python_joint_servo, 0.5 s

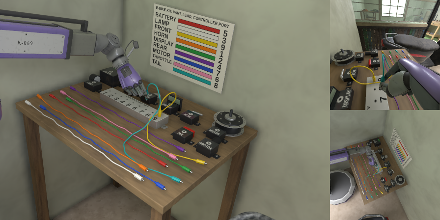R joints -11 77 90 -46 -77 146, 671 -33 121, 53 -15 -84, -38 -92 -7, 0, tips 16 44 122, 16 65 123, 6 36 75, -8 28 65, -16 31 57. Torso joints 697. Base. Camera -42 -892 663, 61 63 -48, 75 -66 9
arm.servo_j([-0.188, 1.346, 0.090, -0.797, -1.347, 2.548])
arm.gripper.move(0.000)
arm.move_thumb(0.016, 0.044, 0.122)
arm.move_index(0.016, 0.065, 0.123)
arm.move_middle(0.006, 0.036, 0.075)
arm.move_ring(-0.008, 0.028, 0.065)
arm.move_little(-0.016, 0.031, 0.057)
torso.move(0.697)
base.move(0.000, 0.000, 0.000)

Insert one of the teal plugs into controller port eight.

arm.servo_j([-0.184, 1.277, 0.115, -0.850, -1.337, 2.558])
arm.move_thumb(0.018, 0.065, 0.111)
arm.move_index(0.019, 0.042, 0.116)
arm.move_middle(0.007, 0.033, 0.072)
arm.move_ring(-0.008, 0.028, 0.063)
arm.move_little(-0.016, 0.031, 0.058)
